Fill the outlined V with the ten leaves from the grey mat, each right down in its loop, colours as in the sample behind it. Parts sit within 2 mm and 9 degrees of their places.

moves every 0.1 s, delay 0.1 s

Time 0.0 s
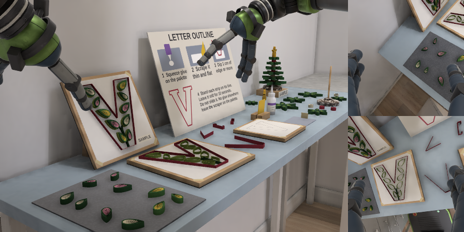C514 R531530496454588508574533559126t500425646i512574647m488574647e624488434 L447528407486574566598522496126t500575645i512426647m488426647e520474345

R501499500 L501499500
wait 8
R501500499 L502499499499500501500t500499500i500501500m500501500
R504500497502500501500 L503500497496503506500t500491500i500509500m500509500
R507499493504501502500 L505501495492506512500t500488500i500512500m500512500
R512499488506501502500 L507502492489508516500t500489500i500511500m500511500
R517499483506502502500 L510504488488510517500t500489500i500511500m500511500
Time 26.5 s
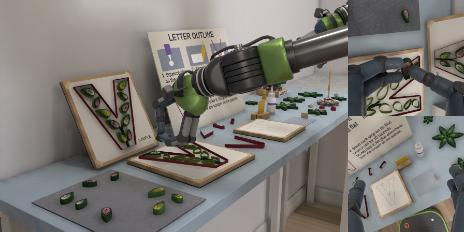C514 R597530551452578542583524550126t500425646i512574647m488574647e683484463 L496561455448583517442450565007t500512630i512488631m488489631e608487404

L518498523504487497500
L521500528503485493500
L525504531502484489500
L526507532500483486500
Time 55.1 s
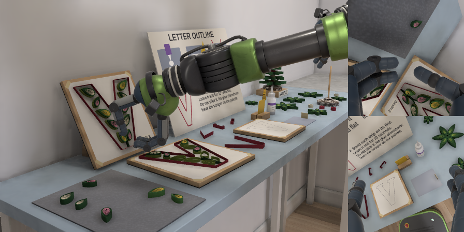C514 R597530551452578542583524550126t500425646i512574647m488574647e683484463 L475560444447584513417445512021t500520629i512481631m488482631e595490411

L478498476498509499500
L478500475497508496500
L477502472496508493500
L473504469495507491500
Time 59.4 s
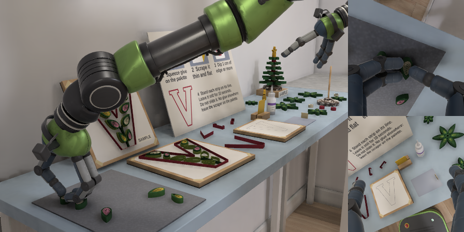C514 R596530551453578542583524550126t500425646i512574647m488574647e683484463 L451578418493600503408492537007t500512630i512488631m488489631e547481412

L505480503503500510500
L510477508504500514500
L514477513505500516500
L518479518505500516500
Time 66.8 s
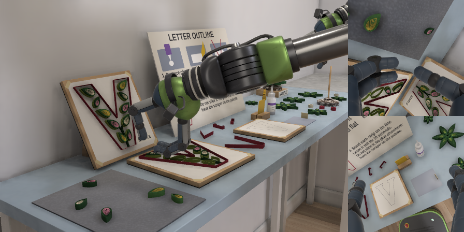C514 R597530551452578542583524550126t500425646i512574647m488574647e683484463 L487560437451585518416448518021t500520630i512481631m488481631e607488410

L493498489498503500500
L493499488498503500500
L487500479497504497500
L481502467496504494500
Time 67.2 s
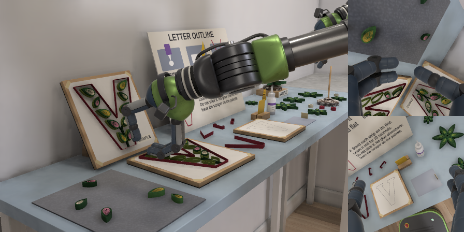C514 R597530551452578542583524550126t500425646i512574647m488574647e683484463 L484560432452586518417449523021t500520630i512481631m488481631e605488412

L476504458494504492500
L476507455493504490500
L479509457493503488500
L482511461494502487500
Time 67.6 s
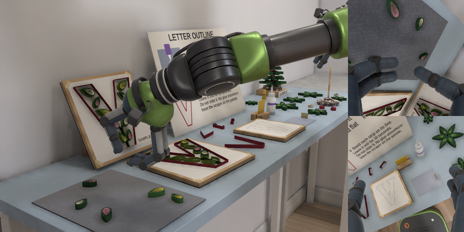C514 R597530551452578541583524550126t500425646i512574647m488574647e683484463 L476562418463592514413460530021t500520630i512481631m488481631e593490415

L486512467494502486500
L489513472494501486500
L492513479494501486500
L494513484494500486500
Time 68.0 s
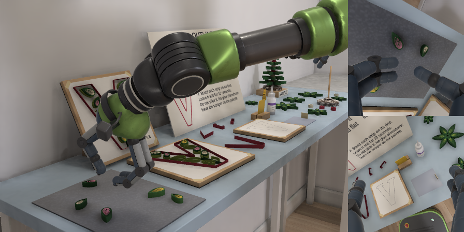C514 R597530550452578542583524550126t500425646i512574647m488574647e683484463 L472567408479597508409477534021t500520630i512481631m488481631e580490413

L496512490495500488500
L497511494496500489500
L499508498
hold
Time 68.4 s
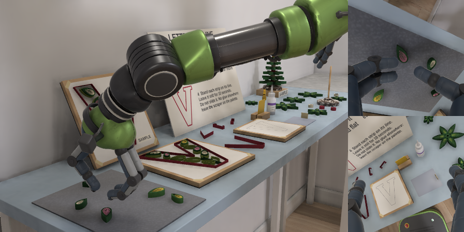C514 R596530551452578542583524550126t500425646i512574647m488574647e683484463 L471571405492600503407491535021t500520630i512481631m488481631e572489411

hold
hold
L489492508499507502500t500498499i500501499m500501499
L477488515499514503500t500497499i500503499m500503499
L467493520500515501500t500498499i500501499m500501499
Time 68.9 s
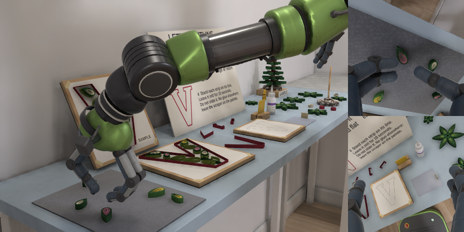C514 R597530550452578542583524550126t500425646i512574647m488574647e683484463 L469570406491600503408491539020t500519629i512482631m488481631e569488411

L468505520501512498500t500498499i500502499m500502499
L477508514t500500501i500501500m500501500
Lt500500501i500500501
hold
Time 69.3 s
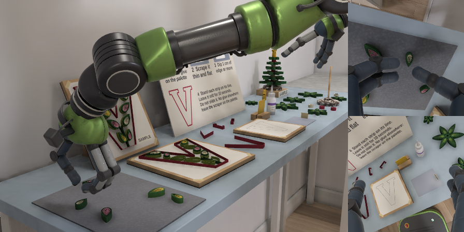C514 R596530551453578542583524550126t500425646i512574647m488574647e683484463 L459571412493600504414492550017t500517629i512484630m488483630e557485410

L502498500500500500500
hold
hold
L500508500
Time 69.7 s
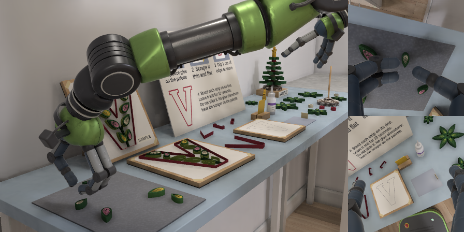C514 R597530550452578542583524550126t500425646i512574647m488574647e683484463 L459571412494600504414492550017t500518630i512483631m488484630e557485410

L500516500500499500500
L501519500
L502515500
L501509500
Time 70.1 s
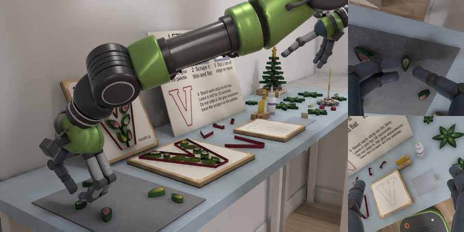C514 R596530551453578542583524550126t500425646i512574647m488574647e683484463 L458576412494600504414493550017t500518630i512483631m488484630e554484410

hold
L501502500
L501500500
hold
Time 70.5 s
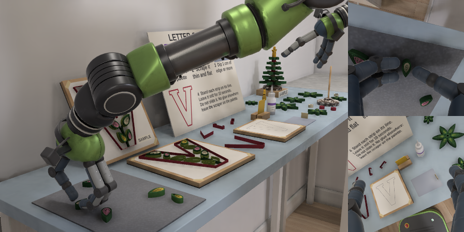C514 R596530550453578542583524550126t500425646i512574647m488574647e683484463 L458578412494600504414493550017t500518630i512483631m488484630e553484410

Lt500496500i500505500m500504501
Lt500495500
Lt500495500i500505500m500505500
Lt500495500i500506500m500506500
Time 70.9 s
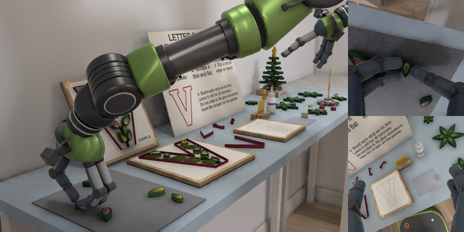C514 R596530551453578542583524550126t500425646i512574647m488574647e683484463 L458579412494600504414493550009t500513630i512487631m488487631e553484410

Lt500495500i500505500m500506500
Lt500495500i500506500m500505500
Lt500499499i500502499m500501499
Lt500498498i500502498m500502498
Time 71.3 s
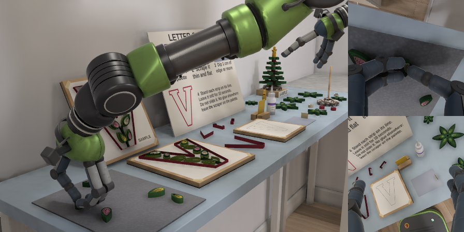C514 R597530551452578542583524550126t500425646i512574647m488574647e683484463 L458578412494600504414492550003t500510630i512490632m488490632e553484410

L501501500i500502497
hold
hold
L501497500
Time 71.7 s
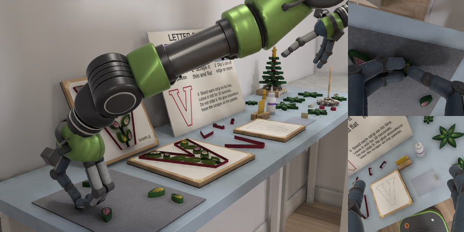C514 R596530551453578542583524550126t500425646i512574647m488574647e683484463 L458578412494600504414492550003t500511629i512490631m488490631e553484410

L502494500500499501500
L503489501503495505500
L504485502507490510500
L507482504510486513500
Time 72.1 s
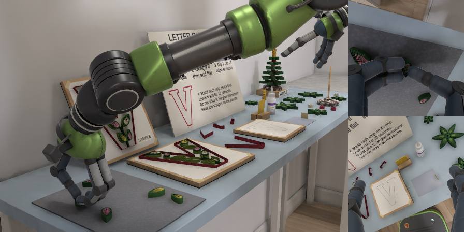C514 R596530551453578542583524550126t500425646i512574647m488574647e683484463 L459576413489599507412487545003t500511629i512490631m488490631e558486410

L510482507511485514500
L512483511511484514500
L513485514512483513500
L515486517512483512500
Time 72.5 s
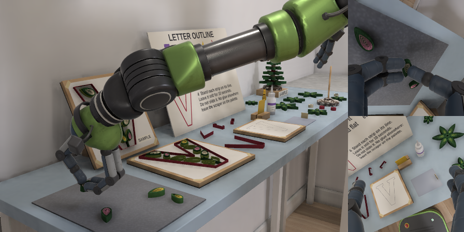C514 R597530550453578542583524550126t500425646i512574647m488574647e683484463 L462570416471594516409468525003t500511629i512490631m488490631e573489412

L517487520512483511500
L519488523512482510500
L519489524512483509500
L517491521511486507500
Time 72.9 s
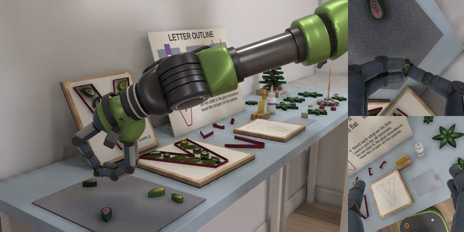C514 R596530551453578542583524550126t500425646i512574647m488574647e683484463 L467566424456587521411455500003t500511629i512490631m488490631e586490414

L514493516508489504500
L511496512506492502500
L508495511505493503500
L507495511504494503500
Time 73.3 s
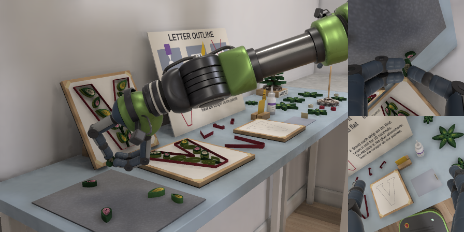C514 R597530551452578542583524550126t500425646i512574647m488574647e683484463 L471564429450583523413452486003t500511629i512490631m488490631e592490413

L509495514505492503500
L515495521508489502500
L522495528511484502500
L526494534512481501500i500501500
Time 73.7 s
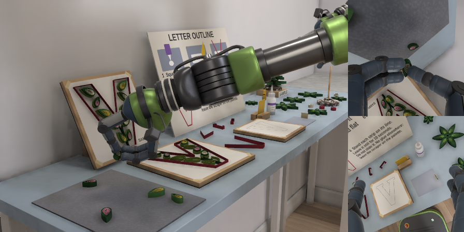C514 R597530551453578542583524550126t500425646i512574647m488574647e683484463 L475563435445580523418451472003t500511629i512490631m488490631e597489412

L527494536512480500500
L528495537512480498500
L528497538511480496500t500497498i500502499
L528498538510479494500
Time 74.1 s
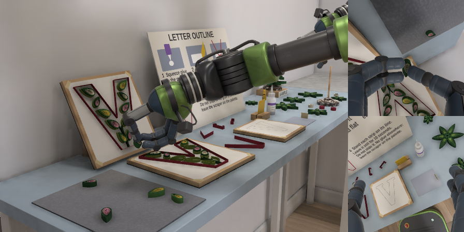C514 R597530551452578542583524550126t500425646i512574647m488574647e683484463 L484561448440577520427458446003t500510629i512490631m488490631e598489407

L528499539509479492500
L527500538508480491500
L526501538507480489500
L525503537506481487500
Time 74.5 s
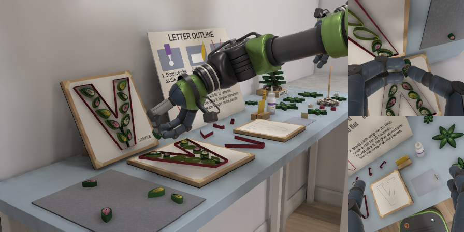C514 R597530551453578542583524550126t500425646i512574647m488574647e683484463 L494561461443581514440470426003t500510629i512490631m488490631e592490408

L524503536505481486500
L523503534503482485500
L521504532502482484500
L518505529502482483500
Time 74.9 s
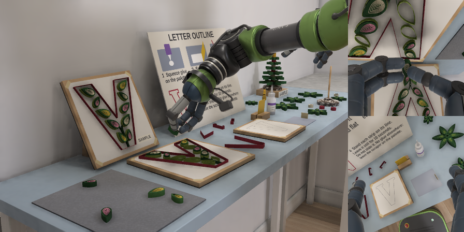C514 R597530551453578542583524550126t500425646i512574647m488574647e683484463 L502562473455589506454483413003t500510629i512490631m488490631e583490418

L515506525501482483500
L512507522500483483500
L510507519499484482500
L508508515498485482500
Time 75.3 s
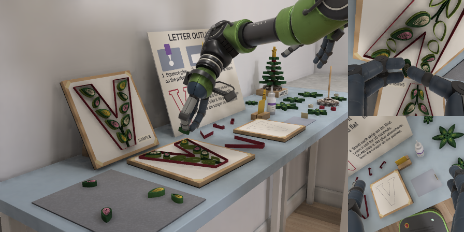C514 R597530551452578542583524550126t500425646i512574647m488574647e683484463 L507565481473596499470491405003t500510629i512490631m488490631e575488430

L506508511497485481500
L504508508496486481500
L502508506496487482500
L501507504496489484500
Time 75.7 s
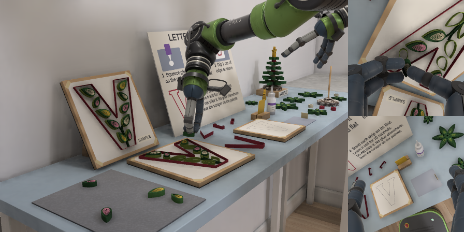C514 R597530551452578541583524550126t500425646i512574647m488574647e683484463 L510569484495600492485492402003t500510629i512490631m488490631e564483442

L501506502497491487500
L501503500498495492500
hold
hold
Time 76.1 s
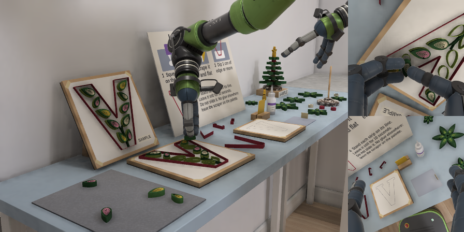C514 R596530551453578541583524550126t500425646i512574647m488574647e683484462 L510571485507599489491490401003t500510629i512490631m488490631e557478449

hold
hold
hold
L500505499502499501500
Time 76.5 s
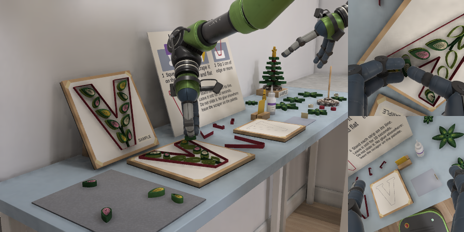C514 R597530551452578542583524550126t500425646i512574647m488574647e683484463 L510570485507599489491490401003t500510629i512490631m488490631e557478449

L501510498503498502500
L502511498503498502500
L501508498
L499505499
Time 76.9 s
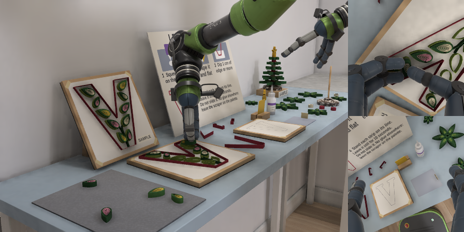C514 R597530551452578541583524550126t500425646i512574647m488574647e683484463 L510574485506600492493493400003t500510629i512490631m488490631e557479448

L497504499500500501500
L499503500500500504500
L501503500500500506500
L502502499500500506500
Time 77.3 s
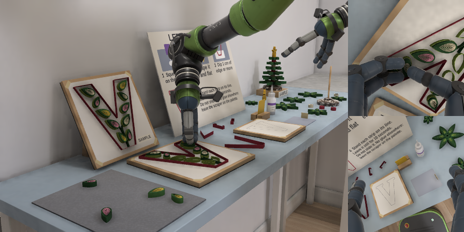C514 R597530551452578541583524550126t500425646i512574647m488574647e683484463 L510575485502600492494492400003t500510629i512489631m488490631e558479448

L502500499
hold
hold
hold
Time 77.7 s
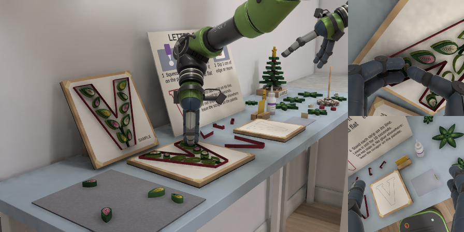C514 R597530551452578541583524550126t500425646i512574647m488574647e683484463 L510575485499600492494492400003t500510629i512489631m488490631e559479448

L501501499501500502500
L501501499501500504500t500498499m500501499
L501501499500500504500t500499500i500501500m500501500
L501500499500500503500t500501500i500499500m500499500
L501498500t500502500i500497500m500497500
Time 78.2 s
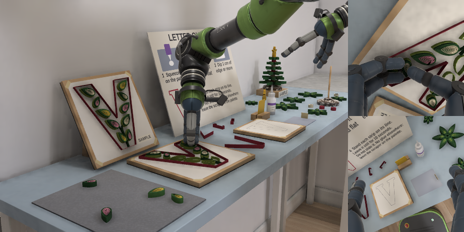C514 R597530551452578542583524550126t500425646i512574647m488574647e683484463 L510576485496600493494493400003t500510629i512489631m488491631e560480447

L500495499501500501500t500504500i500496500m500496500
L500489497506501505500m500496500
L501483493512502510500t500504500i500497500m500496500
L502479487516503514500t500504500i500497499m500496500
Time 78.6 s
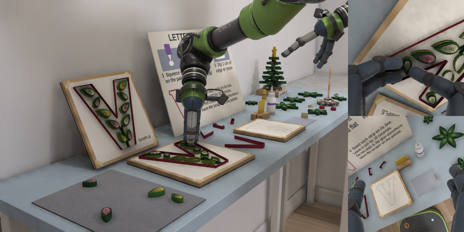C514 R596530551453578541583524550126t500425646i512574647m488574647e683484463 L510574485492600496494496400010t500514629i512486631m488487631e566484440

L501477481517504516500
L500479476517505517500
L499482472516505517500
L498485468514506518500
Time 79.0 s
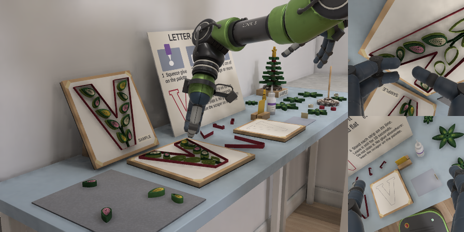C514 R597530550452578542583524550126t500425646i512574647m488574647e683484463 L509567479474595516488514402017t500517629i512484630m488484631e581490420

L497486465512507519500
L497488461508508521500
L497490458503508521500
L497492456496509520500
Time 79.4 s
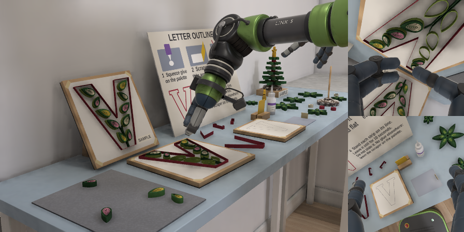C514 R597530551452578541583524550126t500425646i512574647m488574647e683484463 L508562467457585531476522406017t500518629i512483630m488483631e595489404

L497494454489509517500
L496496453484508514500
L495498453481507510500
L494500453479507505500
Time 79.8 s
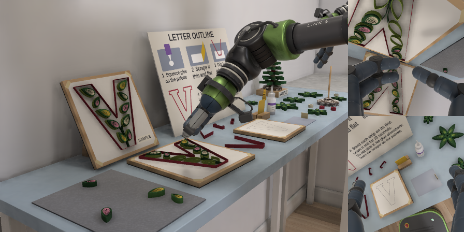C514 R597530550452578542583524550126t500425646i512574647m488574647e683484463 L506560451444579526463505407017t500518629i512483630m488483631e604487398

L493502453478507500500
L494505454479506494500
L494507457481506489500
L493508461484505485500
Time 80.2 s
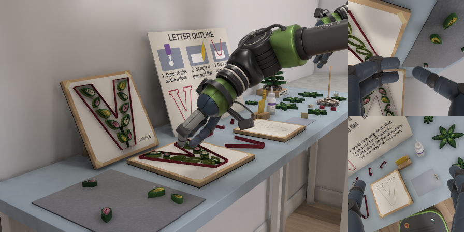C514 R597530551452578542583524550126t500425646i512574647m488574647e683484463 L504561435447584511455483412017t500518629i512483630m488483631e608486400

L493510465487505482500
L494512470489504480500
L495513475491504479500
L496513481493503478500
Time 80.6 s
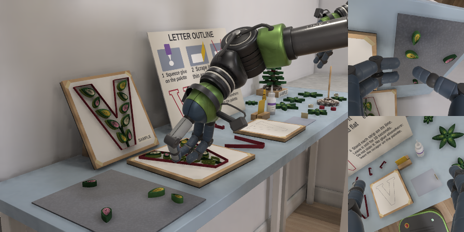C514 R597530551452578542583524550126t500425646i512574647m488574647e683484463 L502565423467594500446481418017t500518629i512483630m488483631e604488407

L496513487495503478500
L497513492496502481500
L498511495497501486500
L500507498
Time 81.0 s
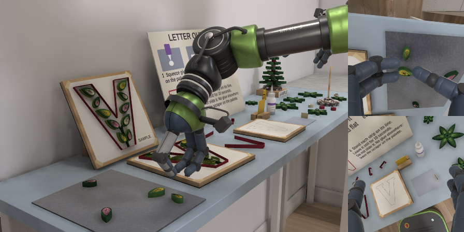C514 R597530551452578542583524550126t500425646i512574647m488574647e683484463 L501570418491599495439490421017t500518629i512483630m488483631e594490411

L501503499500500497500
hold
hold
hold
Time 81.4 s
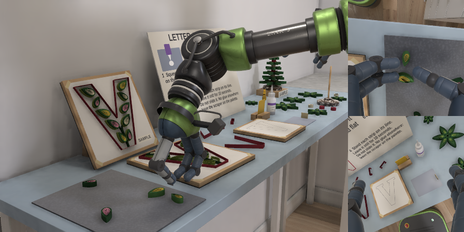C514 R597530551452578542583524550126t500425646i512574647m488574647e683484463 L501571418495600494439492421017t500518629i512483630m488483631e593490412

L501508498500505500500
L502515497500510500500
L503518497500509500500
L502515498
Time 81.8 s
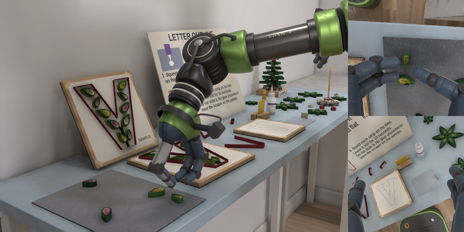C514 R597530551452578542583524550126t500425646i512574647m488574647e683484463 L501575417495600494434493425017t500518629i512483630m488483631e593490412

L501510499500502500500
L501506500
hold
hold
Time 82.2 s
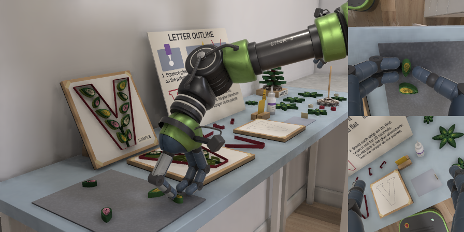C514 R597530551452578542583524550126t500425646i512574647m488574647e683484463 L502578417495600495432493427017t500518629i512483630m488483631e593490412

hold
Lt500496500i500504500m500504500
Lt500495500i500505500m500505500
L500500499t500495500m500505500
Lt500495500i500505500m500505500
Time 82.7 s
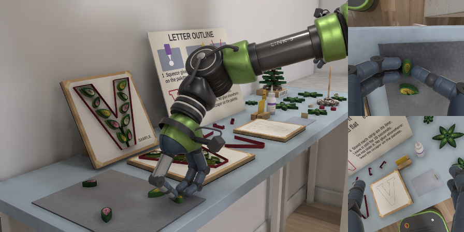C514 R597530551452578542583524550126t500425646i512574647m488574647e683484463 L502578417495600495432493427010t500514629i512487630m488487631e593490412

Lt500495500i500505500m500505500
Lt500495500i500505500m500505500
Lt500495500i500500499m500500499
Lt500499499i500501499m500502499
